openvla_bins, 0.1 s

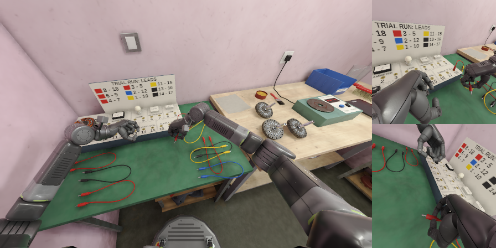R -51 76 675, -5 78 63, -90 -31 31, 1, tips 17 35 106, 19 56 108, 7 45 63, -10 42 56, -22 41 51. L -231 52 603, 67 51 54, 3 71 -71, 11, tips 18 -28 106, 18 -66 108, 6 -43 74, -10 -40 66, -21 -39 60. Base. Head 0 45. Camera 1456, 0 -70 -71

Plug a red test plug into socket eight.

134 125 122 145 126 117 0 128 128 128 128 128 128 128 128 128 128 128 128 128 128 128 128 128 128 128 128 128 29 128 128 128 128 128 128 128 128 128 128 128 128 128 128 128 128 128 128 128 128
